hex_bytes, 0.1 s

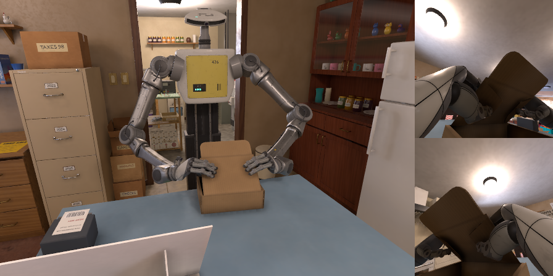R 15 405 837, 97 21 -15, 7 -78 -62, 7, tips 17 39 133, 25 62 135, 7 62 134, -11 62 131. L 147 405 855, -90 21 -38, -7 79 61, 13, tips 16 -34 134, 25 -64 135, 7 -63 135, -11 -61 132. Base. Camera 542, -1 31 95, 100 2 0

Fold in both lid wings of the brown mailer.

7F98057E9800800800F3E8087E88058078268028008008008008008007F67FC7EB800800800E44800800800800800800800800800800800800800800800
